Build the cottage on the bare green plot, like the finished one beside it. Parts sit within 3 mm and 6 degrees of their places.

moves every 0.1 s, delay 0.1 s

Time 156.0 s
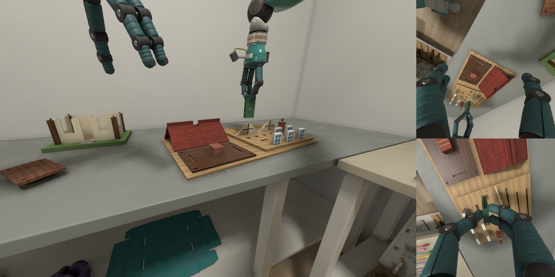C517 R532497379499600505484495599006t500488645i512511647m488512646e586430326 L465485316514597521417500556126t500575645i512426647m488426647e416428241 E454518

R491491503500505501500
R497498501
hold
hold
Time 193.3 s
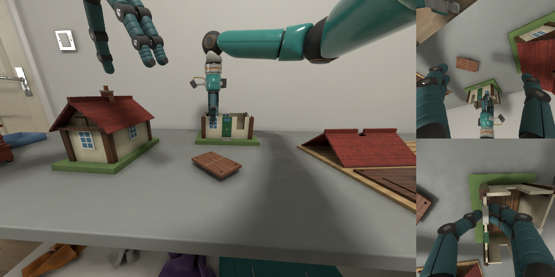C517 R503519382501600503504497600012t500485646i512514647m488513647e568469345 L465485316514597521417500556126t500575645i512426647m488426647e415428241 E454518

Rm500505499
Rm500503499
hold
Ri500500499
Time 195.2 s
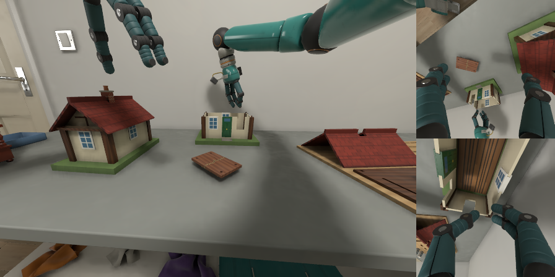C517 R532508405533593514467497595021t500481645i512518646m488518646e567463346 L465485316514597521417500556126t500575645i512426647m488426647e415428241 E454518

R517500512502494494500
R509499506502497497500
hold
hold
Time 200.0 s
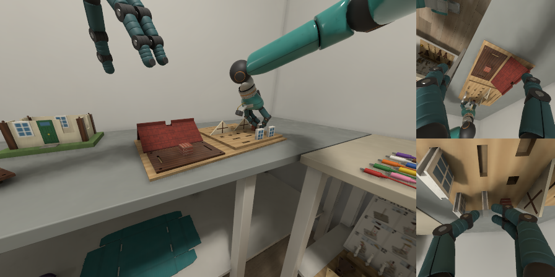C517 R553530397548580535444497583021t500480645i512518646m488518646e583456338 L465485316514597521417500556126t500575645i512426647m488426647e415428241 E454518

R500507499
hold
hold
Rt500503500i500497500m500496500
Rt500504500i500496500m500495500
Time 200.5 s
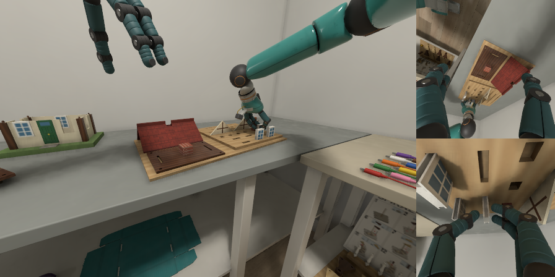C517 R553532397548580535444497583020t500481645i512517646m488518646e583457338 L465485316514597521417500556126t500575645i512426647m488426647e415428241 E454518

Rt500504500i500496500
Rt500504500i500496500m500495500
Rt500504500i500496500m500495500
Rt500504500i500496500m500495500
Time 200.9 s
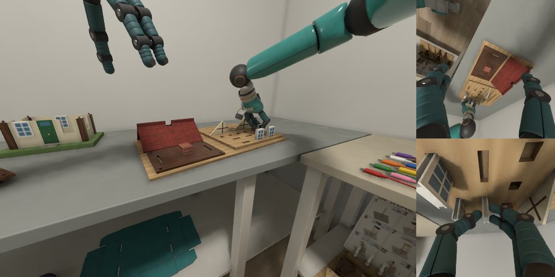C517 R553532397548580535444497583009t500486645i512513646m488512647e583457338 L465485316514597521417500556126t500575645i512426647m488426647e415428241 E454518

Rt500499500i500496500m500495500
Rt500501499i500499499m500499499
Rt500505498i500498499m500497498
Rt500508497i500497498m500497498
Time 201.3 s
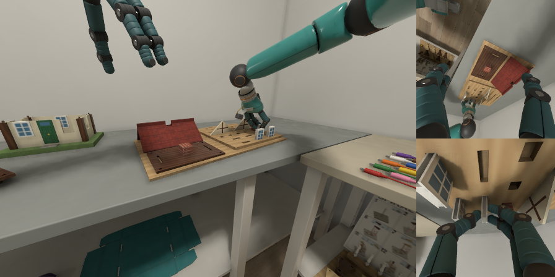C517 R553532397548580535444497583008t500486645i512511646m488510647e583457338 L465485316514597521417500556126t500575645i512426647m488426647e415428241 E454518

hold
Rm500496499
Ri500496499m500495498
hold
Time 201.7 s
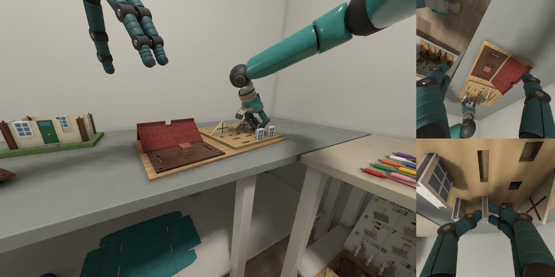C517 R553532397548580535444497583007t500487645i512511646m488511647e583457338 L465485316514597521417500556126t500575645i512426647m488426647e415428241 E454518

hold
R500495500
R500489500
R498482499500502500500
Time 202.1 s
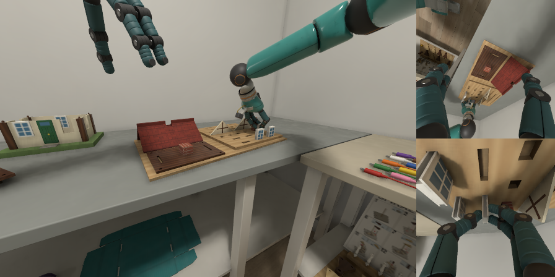C517 R553529397548580535444497583007t500487645i512511646m488510646e583455337 L465485316514597521417500556126t500575645i512426647m488426647e415428241 E454518

R495476497500504500500
R488471494500509500500
R481469490499514499500
R478471488499515499500
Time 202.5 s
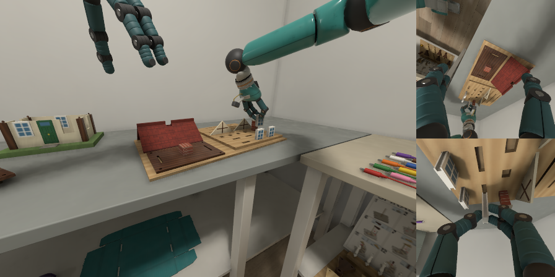C517 R548517394552580528455498589007t500487645i512511646m488510646e581457339 L465485316514597521417500556126t500575645i512426647m488426647e415428241 E454518

R479473488499515499500e480512511
R483478490499513500500e480503509
R486483492499510500500e483491507 Le501498500
R488486494500509499500e484482504 Le501499500
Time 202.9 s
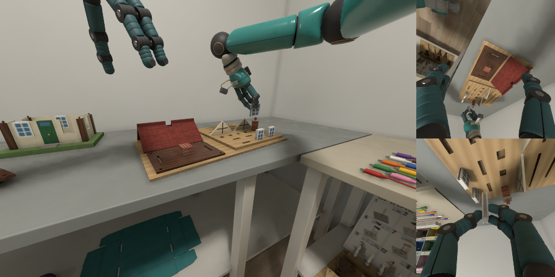C517 R541507389557580517473499596007t500487645i512511646m488510646e573458343 L465485316514597521417500556126t500575645i512426647m488426647e416428241 E454518

R489487494500508499500e484480503
R490487495500507500500e488481501
R493491497499505501500e490486501
hold
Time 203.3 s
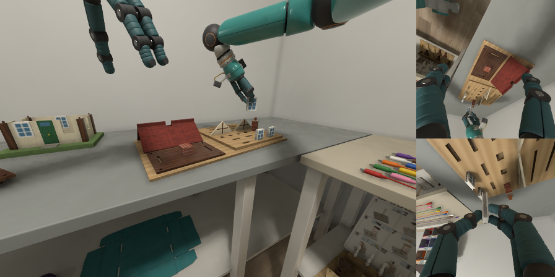C517 R537502387559580510483500599007t500487645i512511646m488510646e567450344 L465485316514597521417500556126t500575645i512426647m488426647e416428241 E454518

R500499500
hold
hold
B503501503
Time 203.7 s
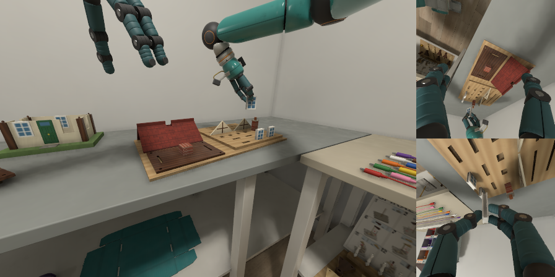C517 R537502387559580510484500599007t500487645i512511646m488510646e567450344 L465485316514597521417500556126t500575645i512426647m488426647e416428241 E454518

B510505512
B521511525
R496501500500500499500 B532517538
B541522549
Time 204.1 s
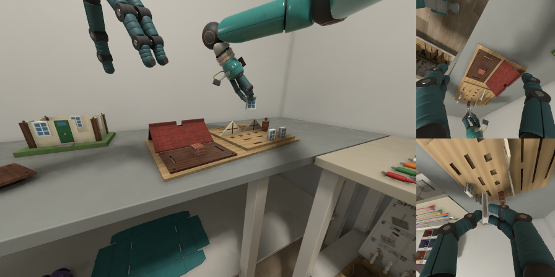C517 R537502387559580510483500599007t500487645i512511646m488510646e566450344 L465485316514597521417500556126t500575645i512426647m488426647e415428241 E454518

B547526558
R499499500 B551529563
B554530567
B555531568
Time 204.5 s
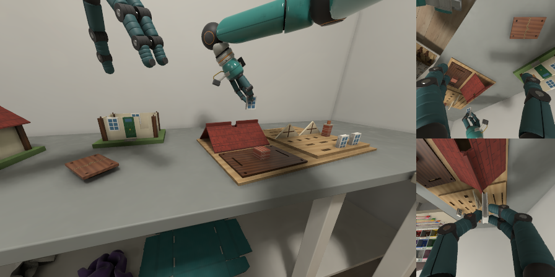C517 R537502387559580510484500599007t500487645i512511646m488510646e567450344 L465485316514597521417500556126t500575645i512426647m488426647e416428241 E454518

B553530566
B550528561
B544525555
B536520546
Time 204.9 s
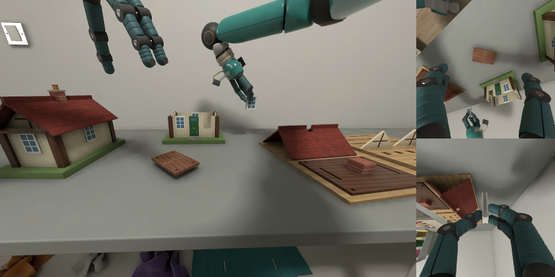C518 R537502387559580510484500599007t500487645i512511646m488510646e567450344 L465485316515597521417500556126t500575645i512426647m488426647e416428241 E454518

B527514534
B517509521
hold
hold
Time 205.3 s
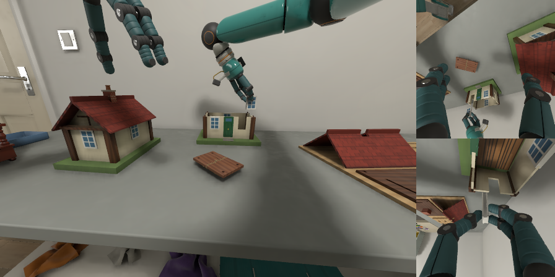C518 R537502387560580510484500599007t500487645i512511646m488510646e567450344 L465485316515597521417501556126t500575645i512426647m488426647e416428241 E454518

hold
hold
Ri500495498m500496499
hold
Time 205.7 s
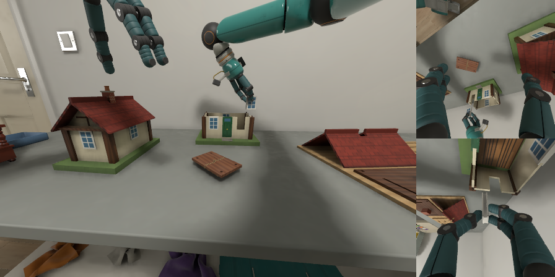C517 R537502387559580510484500599007t500487645i512511646m488510646e567450344 L465485316514597521417500556126t500575645i512426647m488426647e416428241 E454518

hold
hold
R495500497500503500500e495497501
R489500494500506500500e489493502
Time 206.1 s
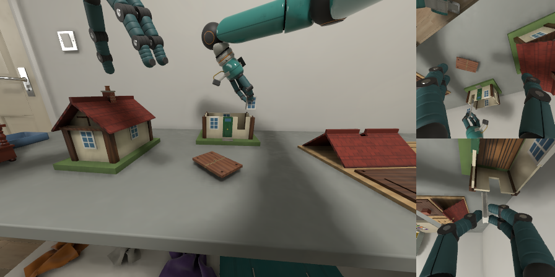C517 R536502386559580509485500599007t500487645i512511646m488511647e566449344 L465485316514597521417500556126t500575645i512426647m488426647e416428241 E454518

R482501491500510500500e482491503
R479504488499512501500e477493505
R483508491499510501500
R491512495500506500500
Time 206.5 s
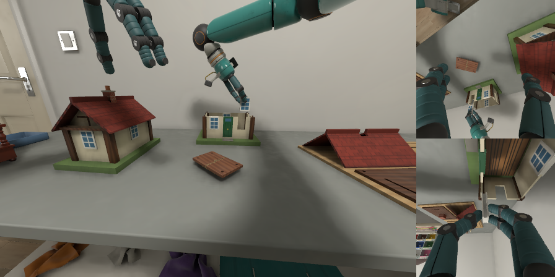C517 R528504382559580499500501600007t500487645i512511646m488511647e558447346 L465485316514597521417500556126t500575645i512426647m488426647e416428241 E454518

R497510498
hold
hold
hold
hold
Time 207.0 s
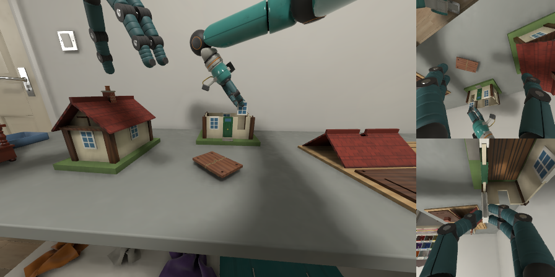C517 R527506381560580498502501600007t500487645i512511646m488511647e557448346 L465485316514597521417500556126t500575645i512426647m488426647e416428241 E454518

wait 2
R501501500501500499500
R501503500502501498500
R500505500
R500506500t500505499m500495498
R500506500
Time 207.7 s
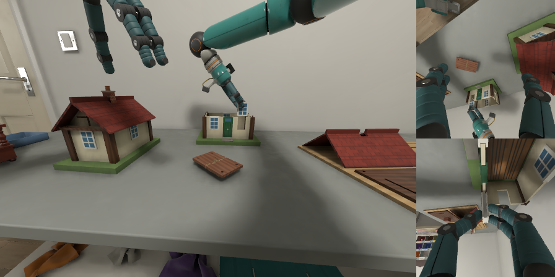C517 R528508381561579499503499600007t500487645i512511646m488511647e557449346 L465485316514597521417500556126t500575645i512426647m488426647e416428241 E454518

R500505500
R500503500
hold
hold
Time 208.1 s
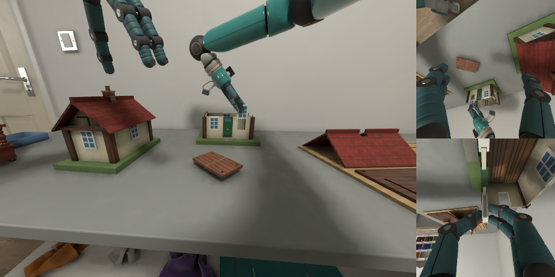C517 R528509381561579499503499600007t500487646i512511646m488511647e556449346 L465485316514597521417500556126t500575645i512426647m488426647e416428241 E454518

hold
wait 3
R500508500
R500517500
R500522501
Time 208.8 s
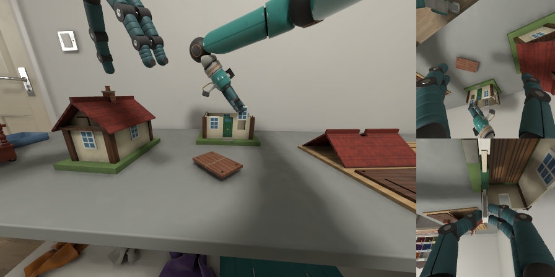C517 R528513381561579499503499600007t500487646i512511646m488511647e556450347 L465485316514597521417500556126t500575645i512426647m488426647e416428241 E454518

R500521501
R500516500
R500510500t500504499i500497499m500496499
R500505500t500501500i500499500m500499500
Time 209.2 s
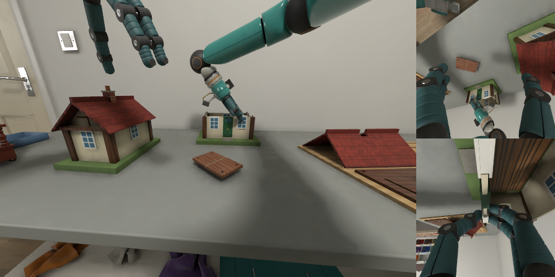C517 R528520381561579499503499600007t500487646i512511646m488511647e555453347 L465485316514597521417500556126t500575645i512426647m488426647e416428241 E454518

Rt500499500i500501500m500501500
Rt500498500i500502500m500502500
Rt500497500i500504500m500503500
Rt500496500i500505500m500505500
Rt500496500m500506500
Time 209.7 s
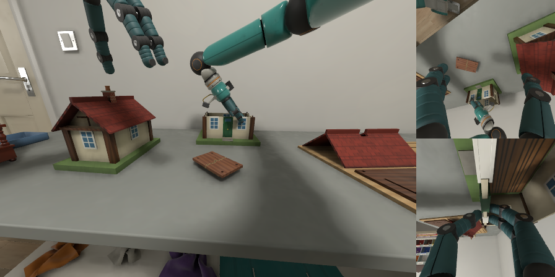C517 R528520381561579499503499600012t500484646i512514646m488513647e555453347 L465485316514597521417500556126t500575645i512426647m488426647e416428241 E454518

Ri500503500
Rm500502500
hold
hold
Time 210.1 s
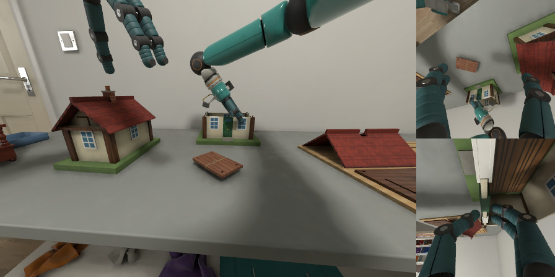C517 R528520381561579499503499600020t500481646i512518646m488518647e555453347 L465485316514597521417500556126t500575645i512426647m488426647e416428241 E454518

hold
R500490500
R500480500500500501500
R500474501500500506500
R501474501500500510500
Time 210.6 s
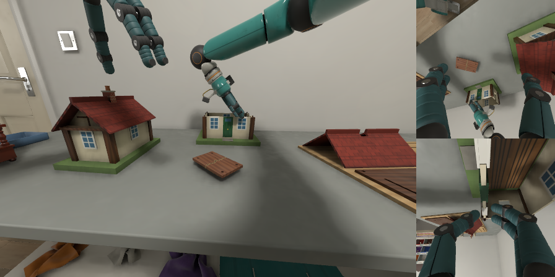C517 R528513381558581499503499600020t500481646i512518646m488518647e558450346 L465485316514597521417500556126t500575645i512426647m488426647e416428241 E454518

R501483502501500514500
R501496503500500517500
R501501503500501518500
R501501503500500518500
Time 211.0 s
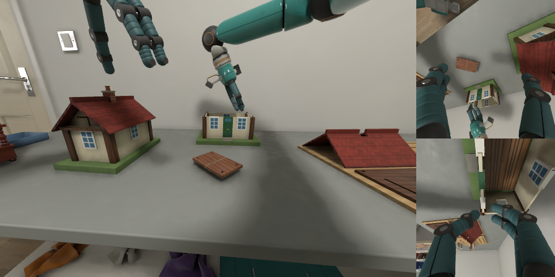C517 R527510382537593499504500600020t500481646i512518646m488518647e568447343 L465485316514597521417500556126t500575645i512426647m488426647e416428241 E454518

R500501503501500519500
R500502502501500519500
R501510502500500518500
R502520502500500517500
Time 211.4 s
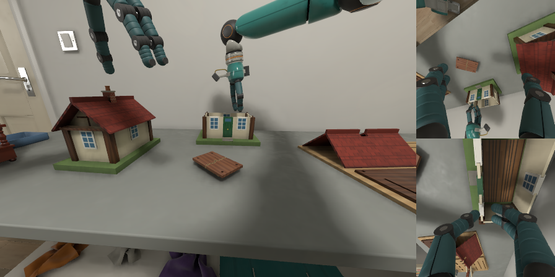C517 R527512383509600499504500600020t500481646i512518646m488518647e579445337 L465485316514597521417500556126t500575645i512426647m488426647e416428241 E454518

R501534502500500511500
R500543501
R500539500
R500526500
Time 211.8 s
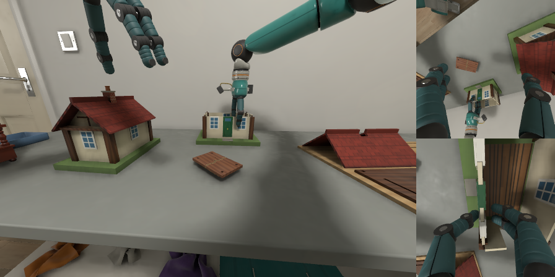C517 R527527384500600499504501600021t500480646i512518646m488518647e581447337 L465485316514597521417500556126t500575645i512426647m488426647e416428241 E454518

R500513500t500501499
Rt500502499
hold
Rt500502499
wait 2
Rt500503499
hold
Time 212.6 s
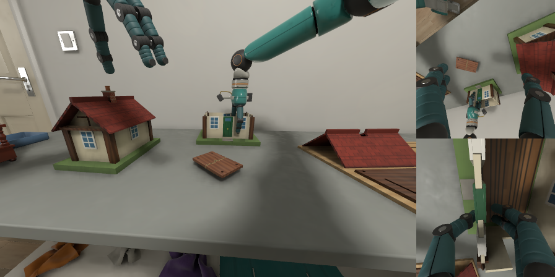C517 R527531384500600499504501600021t500480645i512518646m488518647e580448338 L465485316514597521417500556126t500575645i512426647m488426647e416428241 E454518

hold
R500491501
R500480501
R500467500
R501459499500499500500
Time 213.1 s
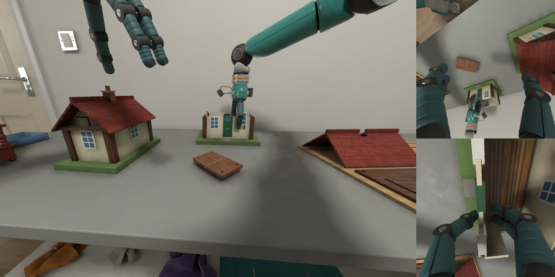C517 R527522384500600499504501600019t500481645i512518646m488518647e582446336 L465485316514597521417500556126t500575645i512426647m488426647e416428241 E454518

R509462498500494500500t500501500
R517471496500489500500t500499500
R523484495501485500500t500499501
R525495494501483500500
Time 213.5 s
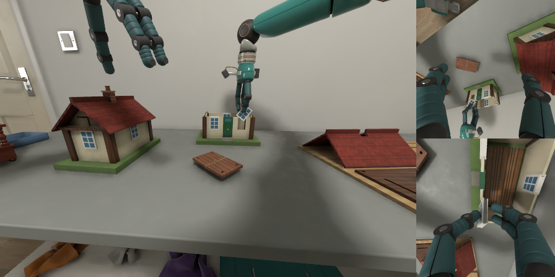C517 R533510382499600500489499599019t500482645i512518646m488518647e588443331 L465485316514597521417500556126t500575645i512426647m488426647e416428241 E454518

R525499494501483499500e517499486
R524499495501484500500
R518499496500488500500
R513500497500493500500
